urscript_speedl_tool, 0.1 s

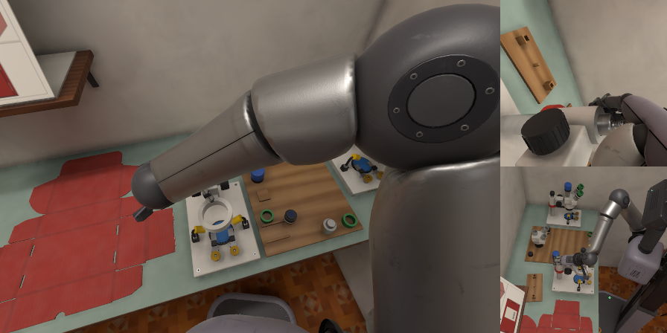R -101 414 271, 37 92 16, -28 -5 96, 81, tips 13 -19 98, 18 99 99, 3 98 100, -10 100 97. Base. Camera 589, 0 81 59, 100 0 0

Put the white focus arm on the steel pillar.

speedl(in_tool([-0.025, -0.001, -0.061, 0.00, 0.00, 0.00]), a=5)
rq_move(0)
set_thumb([0.000, 0.000, 0.000])
set_index([0.000, 0.000, 0.000])
set_middle([0.000, 0.000, 0.000])
set_ring([0.000, 0.000, 0.000])
set_base([0.000, 0.000, 0.00])
